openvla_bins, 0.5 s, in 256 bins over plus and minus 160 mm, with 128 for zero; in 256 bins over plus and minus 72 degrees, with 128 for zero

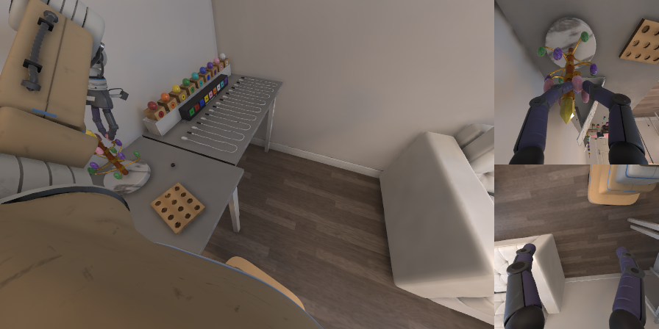R 487 187 213, 0 64 77, -85 -41 34, 126, tips 0 -74 146, 0 74 147. L -476 -102 562, -17 85 50, 88 36 -30, 12, tips 0 16 145, 0 -12 146. Base. Head 32 50. Camera 586, 0 -64 -77

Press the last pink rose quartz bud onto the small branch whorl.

128 128 128 128 128 128 255 128 128 128 128 128 128 128 133 133 128 128 128 0 128 127 127 128 129 127 128 128 128 128 128
